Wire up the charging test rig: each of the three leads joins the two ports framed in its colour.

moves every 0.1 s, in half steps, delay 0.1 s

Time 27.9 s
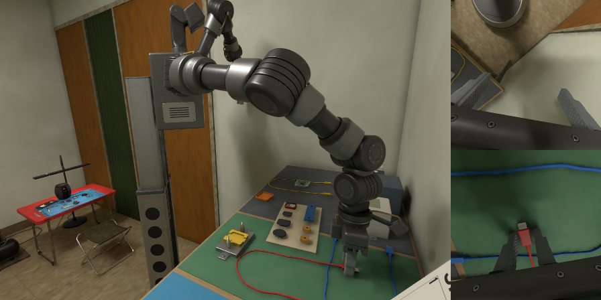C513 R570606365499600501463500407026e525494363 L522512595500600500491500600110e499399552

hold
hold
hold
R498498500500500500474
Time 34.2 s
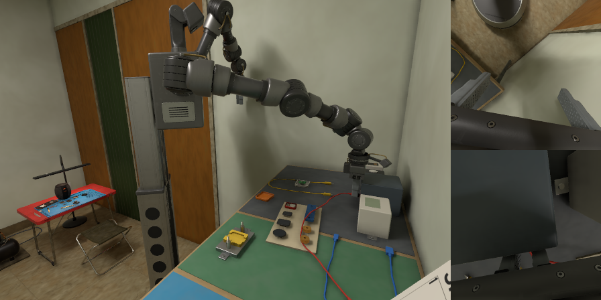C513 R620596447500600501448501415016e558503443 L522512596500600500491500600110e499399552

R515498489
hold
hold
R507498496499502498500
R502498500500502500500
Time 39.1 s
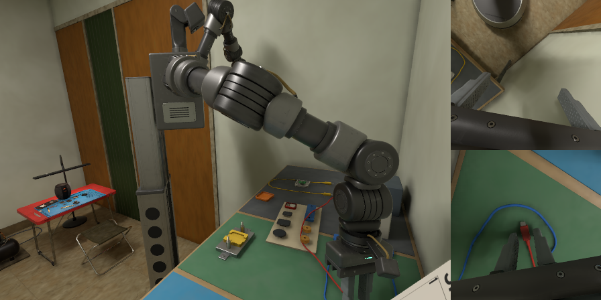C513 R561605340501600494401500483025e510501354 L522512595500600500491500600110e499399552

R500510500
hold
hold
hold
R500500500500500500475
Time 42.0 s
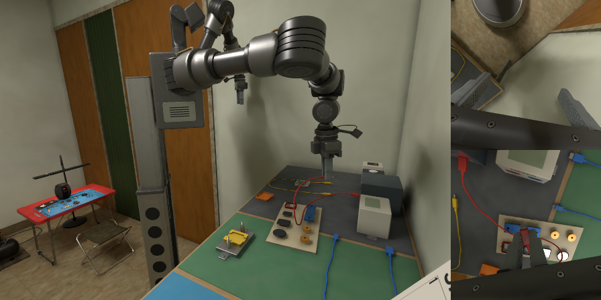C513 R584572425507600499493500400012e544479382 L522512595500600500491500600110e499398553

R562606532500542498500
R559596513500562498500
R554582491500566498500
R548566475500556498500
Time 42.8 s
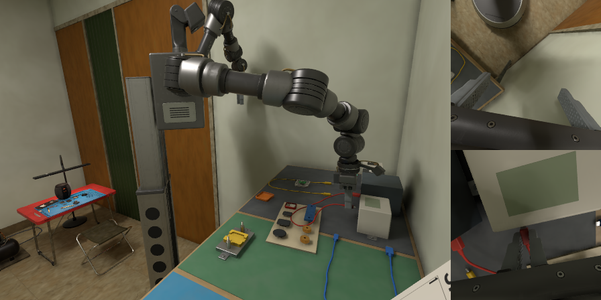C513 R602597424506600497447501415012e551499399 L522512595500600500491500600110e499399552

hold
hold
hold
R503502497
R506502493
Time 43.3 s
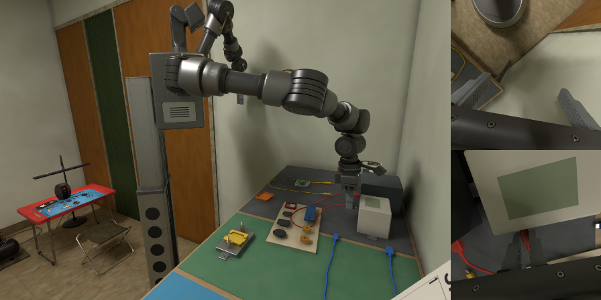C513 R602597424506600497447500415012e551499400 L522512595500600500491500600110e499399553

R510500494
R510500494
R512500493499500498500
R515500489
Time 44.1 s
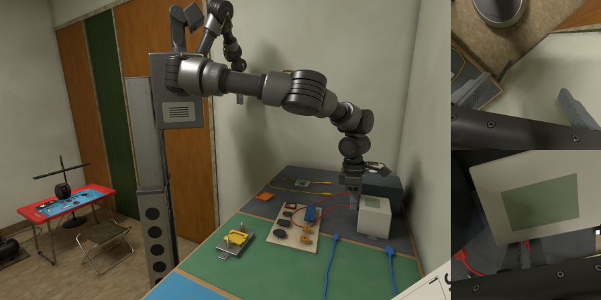C513 R605597422506600497447500415012e552500402 L522512596500600500491500600110e499399553

hold
hold
R508500494499500498500
R500500498
R498500500
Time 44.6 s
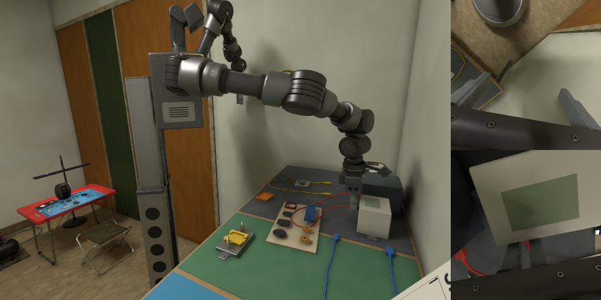C513 R605597422506600497447500415012e552500402 L522512596500600500491500600110e499399553

R498500500500500500515
hold
hold
hold
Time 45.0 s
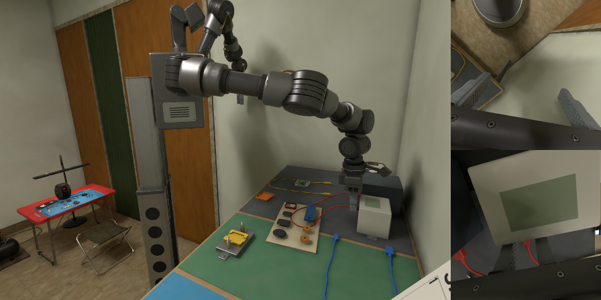C513 R605597422506600496447500415027e552500401 L522512595500600500491500600110e499399553

R500498500
R500484500
R498468501
R481446512500498500500
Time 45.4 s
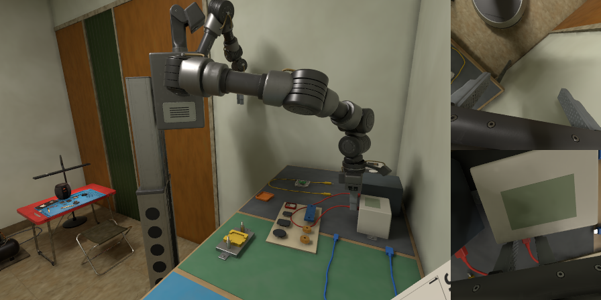C513 R605595422506600496447500415027e552499401 L522512595500600500491500600110e499399553

R461434523500490500500
R446434534500466500500
R441448539500442500500e486458464
R441460537500432500500e489462470
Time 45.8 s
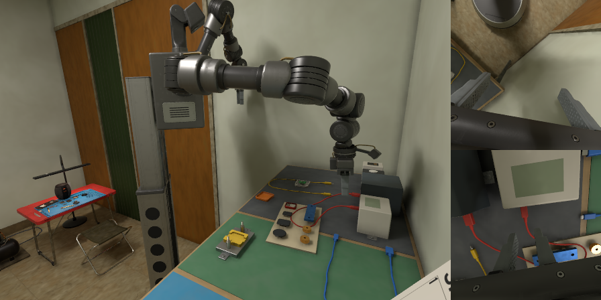C513 R595582428508600498467500406027e549490392 L522512595500600500491500600110e499399553

R451466531500436502500
R463476524500450502500
R475484516500468502500
R486494507500484500500
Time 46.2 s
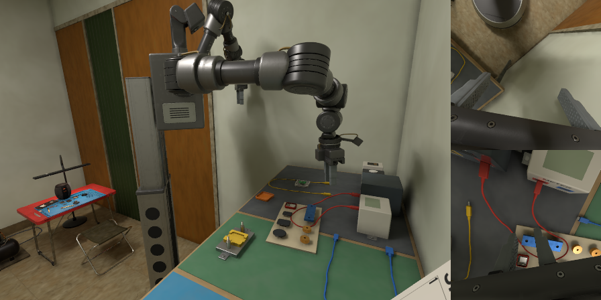C513 R587576434508600500502500400027e548486389 L522512595500600500491500600110e499399552

hold
hold
hold
B500500498
R500498502 B500500493
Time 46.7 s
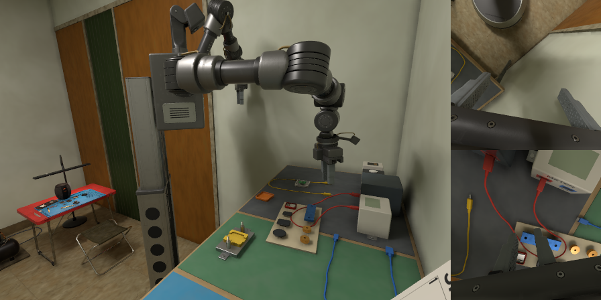C513 R587576434508600500504500400027e548485388 L522512595500600500491500600110e499399552

B500500485
B500500476
R499502496 B500500467
L501498496 B500500459
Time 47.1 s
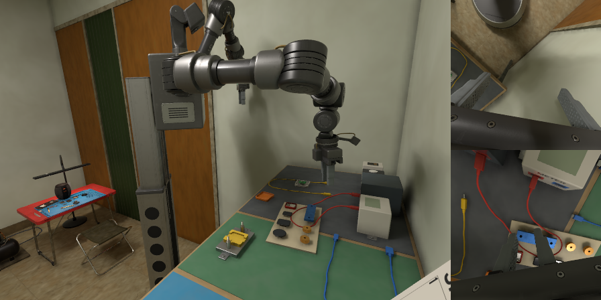C513 R584576427508600500499500400027e541485382 L527512592500600500496500600110e502399549

B500500452
L500500498 B500500445
R498498500 B500500438
L500500498 B500500433
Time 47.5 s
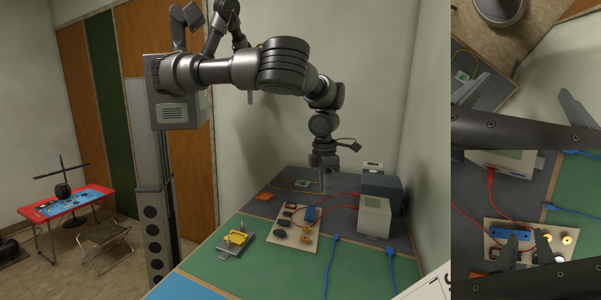C513 R574576410508600499487500401027e528485372 L538512580500600500508500600110e507399542

B500500427
R499500498 B500500422
B500500419
B500500416
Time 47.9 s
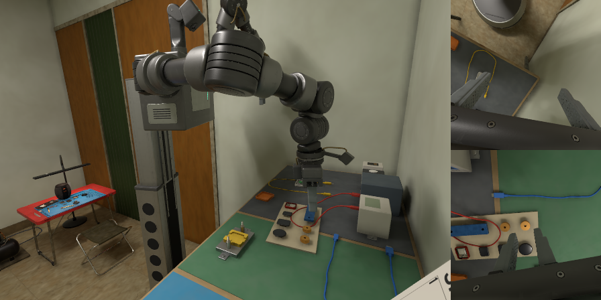C513 R550576382508600497465500406027e491485354 L554512556500600500531500595110e516399524

B500500414
B500500411
B500500412
B500500411
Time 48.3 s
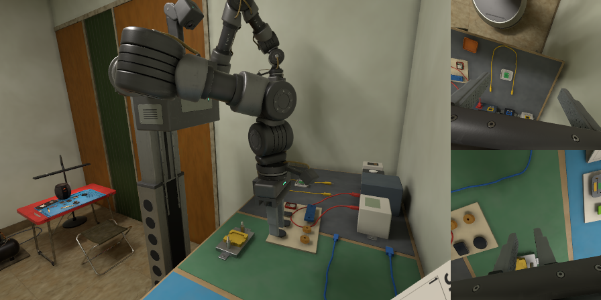C513 R518576359507600495443500418027e454485347 L564512527500600500553500585110e520399505

B500500413
B500500415
B500500417
B500500419
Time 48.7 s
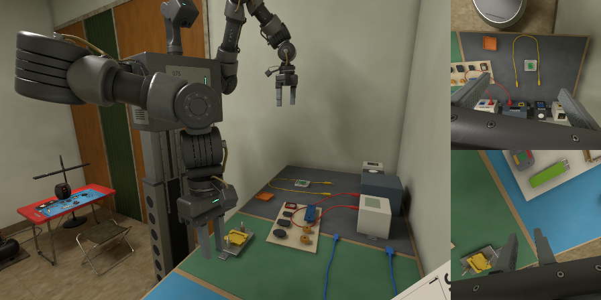C513 R481576345505600494425500434027e417485348 L567512496500600500572500569110e519399486

B500500425
B500500429
B500500435
B500500441
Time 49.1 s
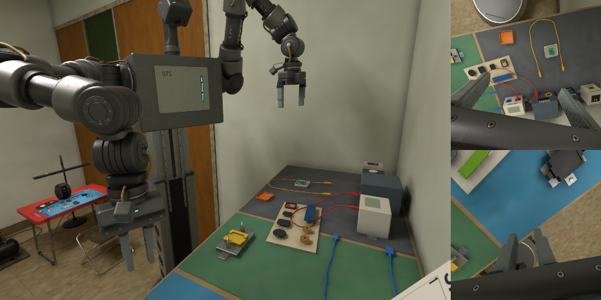C513 R448576341504600493412500452027e386485357 L564512470500600500585500552110e514399471

B500500449
R502500500 L501500502 B500500456
R504500501 B500500462
L501500502 B500500471
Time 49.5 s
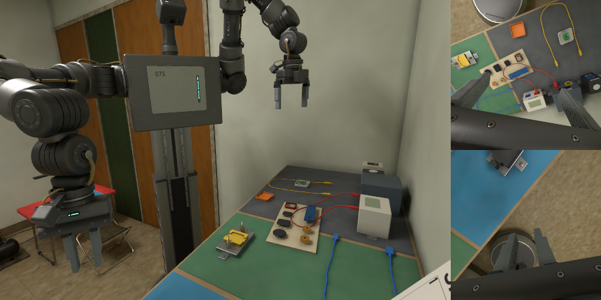C513 R427576341503600493407500464027e372485364 L559512455500600500591500541110e511399463

L501500502 B500500479
R502498500 B500500488
R504498501 L503500503
hold
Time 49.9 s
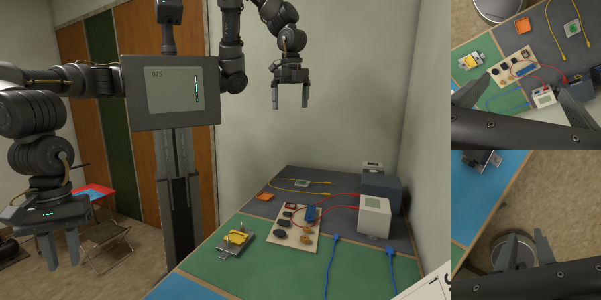C513 R417576343503600492405500470027e363485369 L556512447500600500594500535110e508399459

hold
L500500500
hold
hold
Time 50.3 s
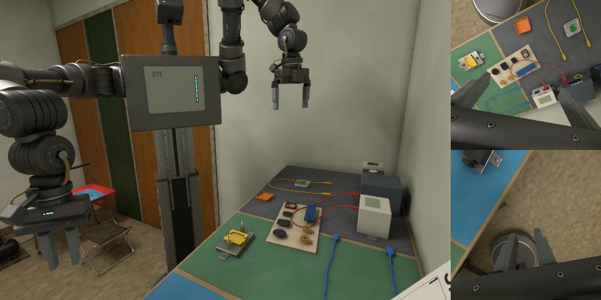C513 R418576343502600492405500470027e364485368 L556512448500600500594500535110e509399459

hold
hold
hold
hold
L501502502
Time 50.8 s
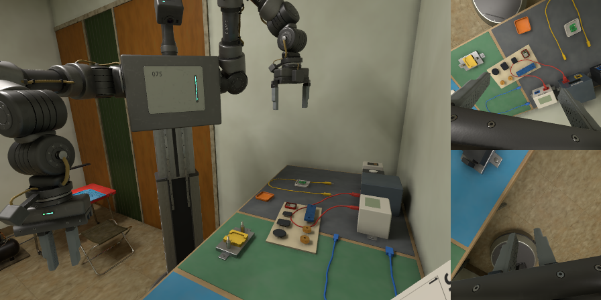C513 R418576343502600492405500470027e364485368 L556512448500600500594500535110e509399459

L503504505502502500500
L504506509506504500500
L507508512508506500500
L509512515508506500500
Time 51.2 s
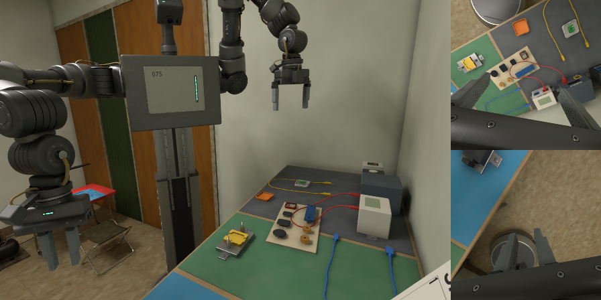C513 R418576343502600492405500470027e364485368 L557513449500600503595499532110e509400457

L510514517510506500500
L511514521512508501500
L512516526514510501500
L514518528516512500500
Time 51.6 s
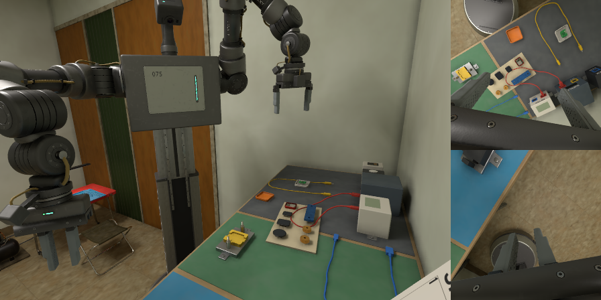C513 R418576343502600492405500470027e364485368 L559516453500599511596497527110e512402453

L516520533518512501500e507526463
L516520535520514503500e510528461
L517520539522516503500e514532460
L518520542524516504500e514532460
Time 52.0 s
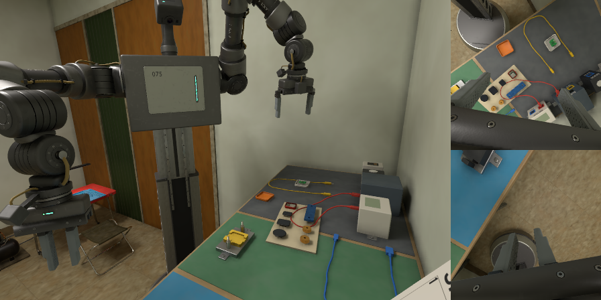C513 R418576343502600492405500470027e364485368 L562520460500597525599496517110e514408446

L521518547525516506500e515538458
L520518550527518507500e517542457
L520516552529520509500e516546454
L519514556531520510500e516550454
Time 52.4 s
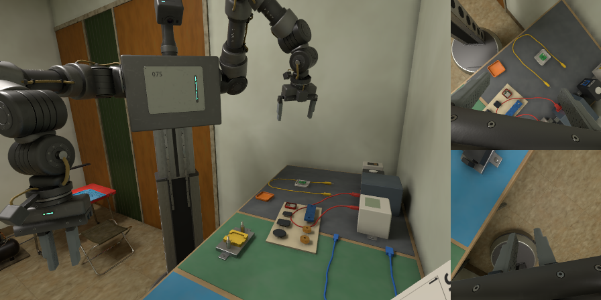C513 R418576343503600492405500470027e364485368 L567524470499591542600499503110e517416437

L520512559532520512500e516556454
L520510561533520515500e518560453
L519506563535520517500e518564453
L521502565536520519500e516568452
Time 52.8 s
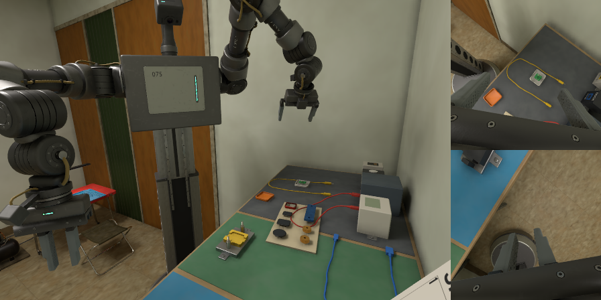C513 R418576343503600492405500470027e364485368 L571526482498578562599510490110e521428428

L519496565538520522500e515576456
L519492565539520524500e513584456
L517486564541520527500
L517482562541518527500
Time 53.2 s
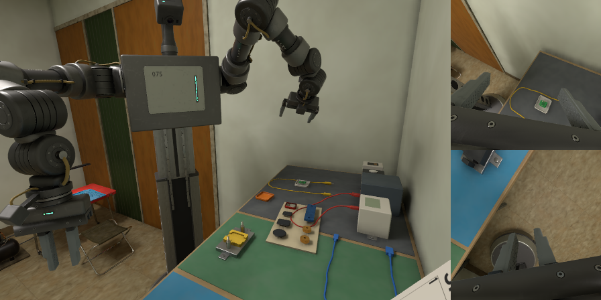C513 R418576343502600492405500470027e364485368 L574525496496558581593531482110e525444420

L516478560542516529500
L516472558545514534500
L516468551545510536500e510608476
L515464547545508536500e507614481
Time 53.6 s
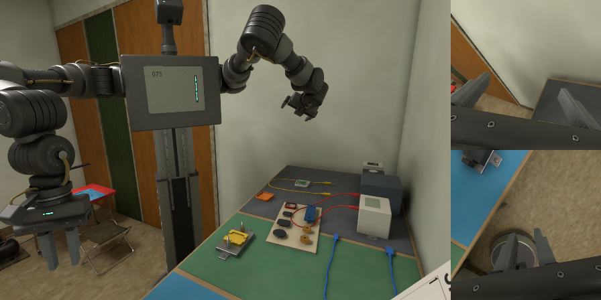C513 R418576343502600492405500470027e364485368 L578519507495530595582556487110e527464414

L515460541547506536500
L514458534548504539500
L512456526547500541500
L512456519547496541500
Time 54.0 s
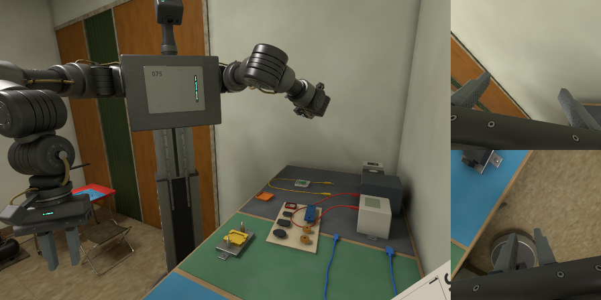C513 R418576343503600492405500470027e364485368 L580512514494500600566575504110e528481412

L509456513547494541500
L509458504547490541500
L507460496548486539500
L507464489550484537500
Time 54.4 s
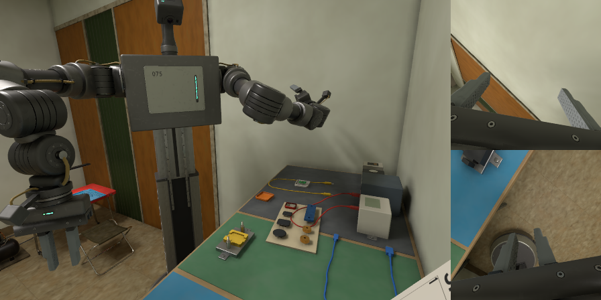C513 R418576343502600492405500470027e364485368 L583502515493462592538584538110e527511417

L504470483549482535500
L502476474547478534500
L500482469548476531500
L498490467548474529500
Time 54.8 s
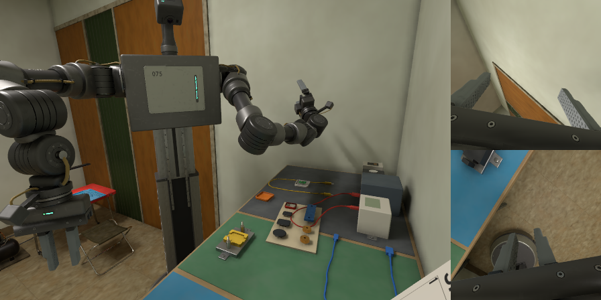C513 R418576343502600492405500470027e364485368 L583497510493432573511572568110e522536428

L497496464548472524500
L497500462547472520500
L501500463547476512500
L511490464546484499500
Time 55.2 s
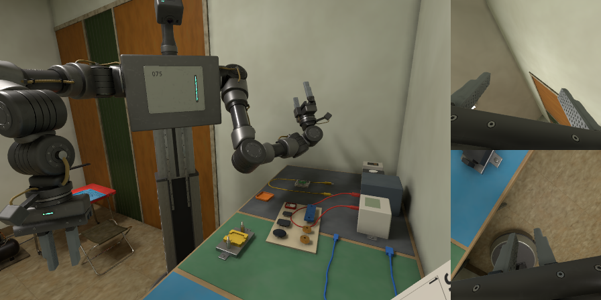C513 R418576343502600492405500470027e364485368 L583497504493413549489550586110e518552442

L527470459549498486500e543580639
L543448451551514476500e575564651
L549436438552528472500e598542652
L546432425554538474500e607518642
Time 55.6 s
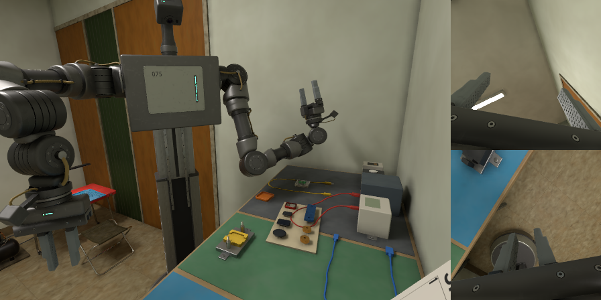C513 R418576343503600492405500470027e364485368 L589490495483403518495519598110e525568469

L537438410557542477500e608498634
L525446399559542480500e608480630
L514458394560540482500e605464623
L504466392560538482500e603448615
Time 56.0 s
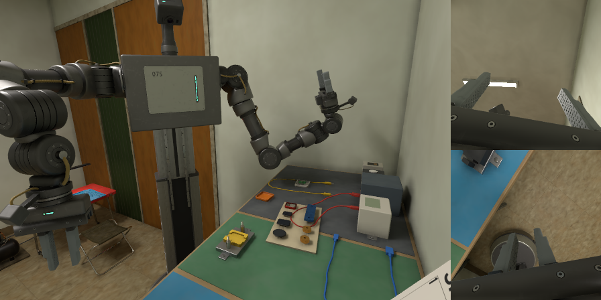C513 R418576343502600492405500470027e364485368 L595478476468406488523480595110e547569496

L496472394560532484500e602434602
L485472397556528481500e599420589
L473472402552522480500e597410574
L466468407549520479500e594398561
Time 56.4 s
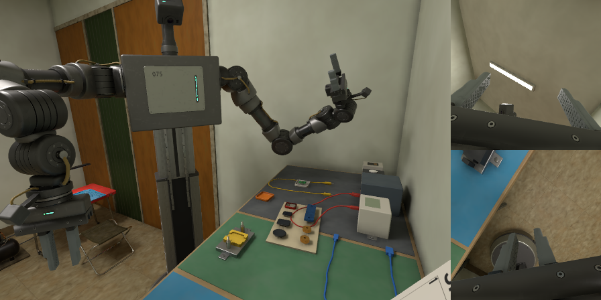C513 R418576343502600492405500470027e364485368 L594473455451422462537442573110e567557517

L459470416546516481500e588392551
L454474422544514480500e580384543
L451484426542512480500e574378535
L450496428544512482500e566372525
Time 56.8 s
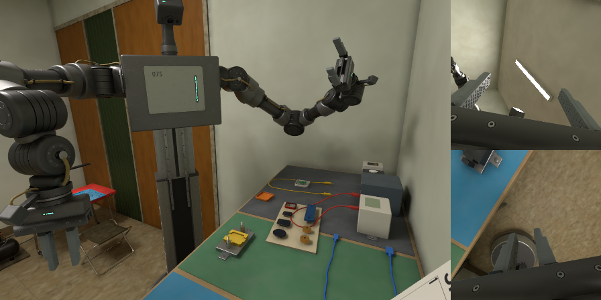C513 R418576343502600492405500470027e364485368 L584469436435448445532415543110e588529529

L452508430547512485500e558370517
L452520428556512491500e550366506
L459534426568508501500e540372496
L473542427577502513500e527396490
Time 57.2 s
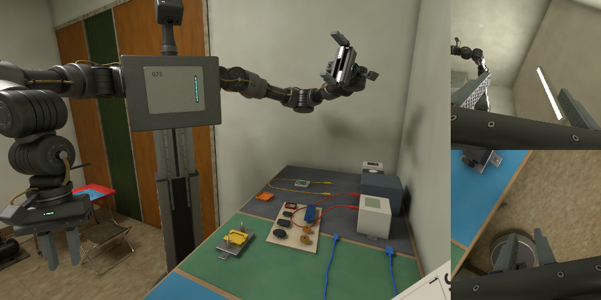C513 R418576343502600492405500470027e364485368 L575474421427475437529404504110e598503531

L489546437579494524500e517422488
L502546449575488529500e511446488
L512546460569484530500e509458490
L520544468565480529500e503466497
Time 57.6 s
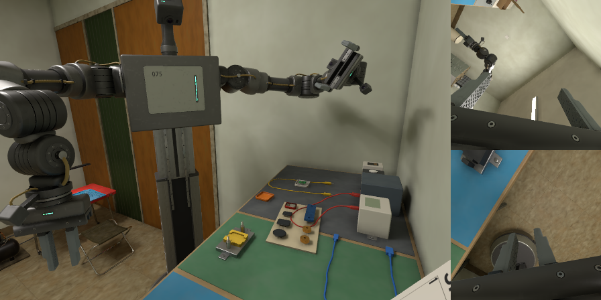C513 R418576343502600492405500470027e364485368 L573483411432496427544418464110e601493529

L525546475561476528500e502470499
L527548482557472527500e501472502
L532550489555470526500e501474504
L538550497551468527500e500476506
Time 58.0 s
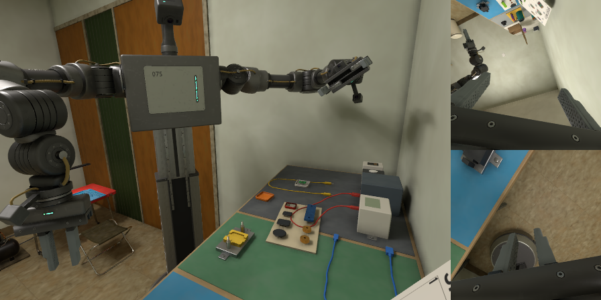C513 R418576343502600492405500470027e364485368 L579493407444517419566449445110e602487528

L542548504547466526500e497480512
L545552511545464526500e497482514
L548546516544462523500
L550546523540460522500
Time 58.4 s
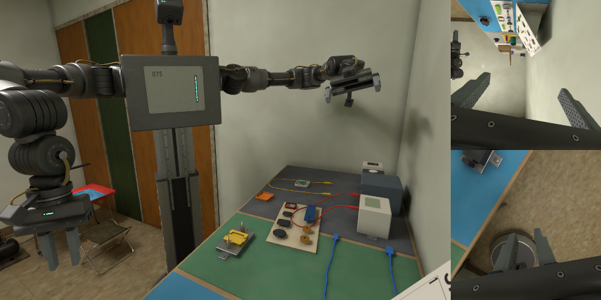C513 R418576343502600492405500470027e364485368 L589504408462538416587485454110e601482530

L551546527536458521500
L550544531534458521500e496486516
L549542535530458520500e497490514
L550540537528458519500e496492516
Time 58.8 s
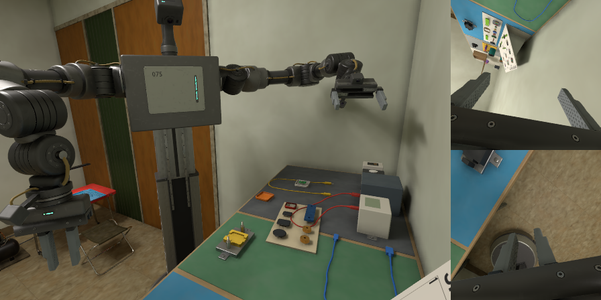C513 R418576343502600492405500470027e363486368 L599513414480554418598508481110e600479533

L547538541524458518500e496492516
L547540545522458518500e496498516
L544538546520460517500
L543544550522460518500
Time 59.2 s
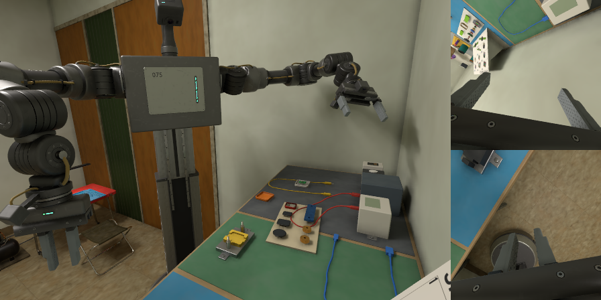C513 R418576343502600492405500470027e363486368 L609521423495565424597521512110e599478537

L543554558523458516500e496500516
L541560566523458516500
L536568571525458517500
L531578580527460515500
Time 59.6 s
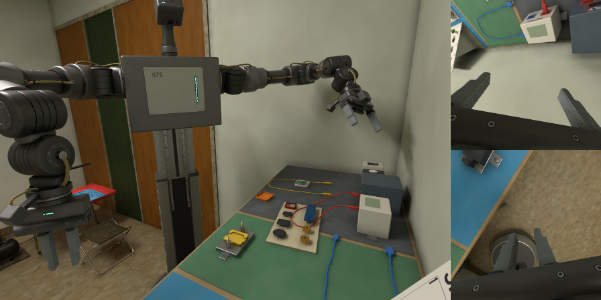C513 R418576343502600492405500470027e363486368 L617533436507576436586528543110e598477541

L526580585528464513500
L519584589528468513500e496508516
L514584592528470513500
L508580593526474513500
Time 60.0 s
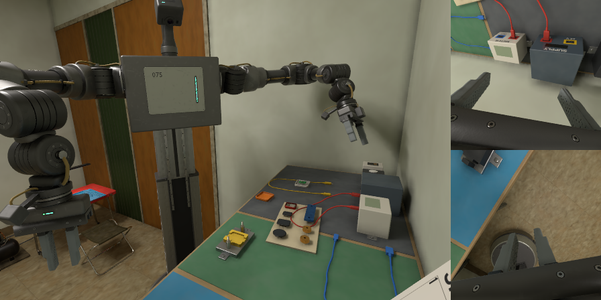C513 R418576343503600492405500470027e363486368 L621550453513588454570525567110e596478544

L502578598528476511500
L497570592527480509500
L496564592527480509500
L493556587523482508500e496520516
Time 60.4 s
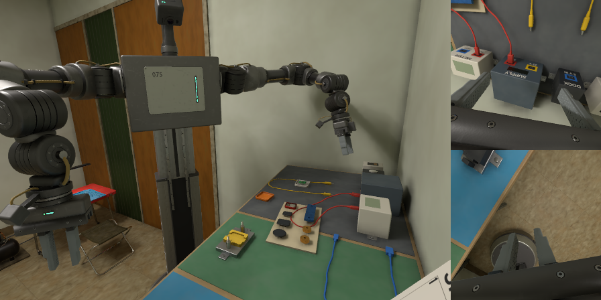C513 R418576343502600492405500470027e364486368 L621565473512596473557516581110e595476546

L490550580521484507500
L490544574519488507500
L489538569519488507500
L489530559517490506500
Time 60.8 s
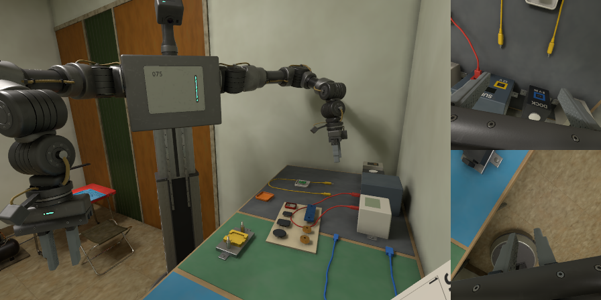C513 R418576343502600492405500470027e364485368 L620574488509599487548507588110e594478548

L489524551513492505500
L492518541512494503500
L494514532508494502500
L495510521506496501500
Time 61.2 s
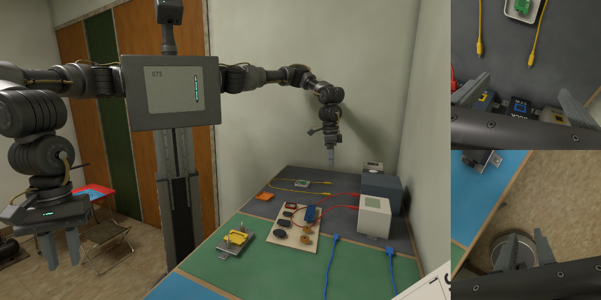C513 R418576343502600492405500470027e364485368 L618578497507600496543501590110e594478549

L497504512
hold
hold
L500516500500500500460
